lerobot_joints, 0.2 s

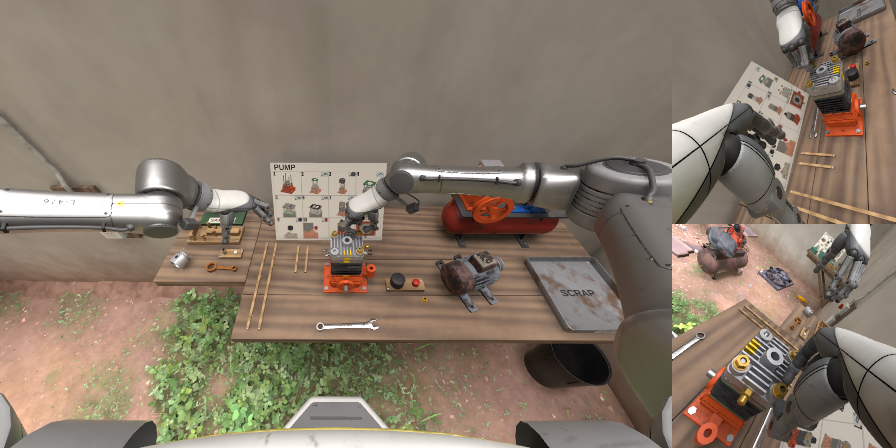R joints 69 49 -79 104 98 -46 -35, 592 -69 221, 2 -2 -100, -8 100 -2, 11, tips 17 32 122, 18 70 124, 7 47 79, -11 44 70. L joints 69 80 -91 129 60 -30 26, 548 235 280, 0 0 -100, -62 79 0, 104, tips 9 10 133, 25 -111 135, 7 -113 136, -11 -113 132. Torso joints 845. Base. Head 0 49. Camera 134 1 781, 66 0 -75, 0 -100 0
{"right_j1.pos": 68.8, "right_j2.pos": 49.0, "right_j3.pos": -78.8, "right_j4.pos": 104.0, "right_j5.pos": 97.8, "right_j6.pos": -45.8, "right_j7.pos": -35.1, "right_grip.pos": 10, "right_thumb_x.pos": 16.6, "right_thumb_y.pos": 31.7, "right_thumb_z.pos": 122.2, "right_index_x.pos": 18.0, "right_index_y.pos": 69.8, "right_index_z.pos": 123.9, "right_middle_x.pos": 7.0, "right_middle_y.pos": 47.0, "right_middle_z.pos": 78.7, "right_ring_x.pos": -10.6, "right_ring_y.pos": 43.8, "right_ring_z.pos": 69.9, "left_j1.pos": 68.9, "left_j2.pos": 80.1, "left_j3.pos": -90.8, "left_j4.pos": 129.2, "left_j5.pos": 59.6, "left_j6.pos": -30.1, "left_j7.pos": 26.3, "left_grip.pos": 100, "left_thumb_x.pos": 8.7, "left_thumb_y.pos": 10.1, "left_thumb_z.pos": 133.0, "left_index_x.pos": 24.7, "left_index_y.pos": -111.2, "left_index_z.pos": 135.3, "left_middle_x.pos": 6.7, "left_middle_y.pos": -112.7, "left_middle_z.pos": 135.6, "left_ring_x.pos": -11.3, "left_ring_y.pos": -113.0, "left_ring_z.pos": 131.6, "t1.pos": 845.1, "forward.pos": 0.0, "left.pos": 0.0, "turn_left.pos": 0.0, "pan.pos": 0.1, "tilt.pos": 48.7}

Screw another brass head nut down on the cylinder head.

{"right_j1.pos": 70.0, "right_j2.pos": 41.7, "right_j3.pos": -73.6, "right_j4.pos": 91.0, "right_j5.pos": 113.5, "right_j6.pos": -66.1, "right_j7.pos": -69.0, "right_grip.pos": 10, "right_thumb_x.pos": 16.3, "right_thumb_y.pos": 32.2, "right_thumb_z.pos": 122.1, "right_index_x.pos": 18.0, "right_index_y.pos": 69.5, "right_index_z.pos": 123.9, "right_middle_x.pos": 7.0, "right_middle_y.pos": 46.8, "right_middle_z.pos": 80.2, "right_ring_x.pos": -10.6, "right_ring_y.pos": 43.8, "right_ring_z.pos": 70.0, "left_j1.pos": 68.9, "left_j2.pos": 80.2, "left_j3.pos": -90.8, "left_j4.pos": 129.1, "left_j5.pos": 59.6, "left_j6.pos": -30.0, "left_j7.pos": 26.2, "left_grip.pos": 99, "left_thumb_x.pos": 9.2, "left_thumb_y.pos": 9.5, "left_thumb_z.pos": 133.1, "left_index_x.pos": 24.7, "left_index_y.pos": -112.2, "left_index_z.pos": 135.2, "left_middle_x.pos": 6.6, "left_middle_y.pos": -112.6, "left_middle_z.pos": 135.8, "left_ring_x.pos": -11.3, "left_ring_y.pos": -113.2, "left_ring_z.pos": 131.5, "t1.pos": 845.1, "forward.pos": -0.1, "left.pos": -0.2, "turn_left.pos": 0.0, "pan.pos": 0.1, "tilt.pos": 48.7}
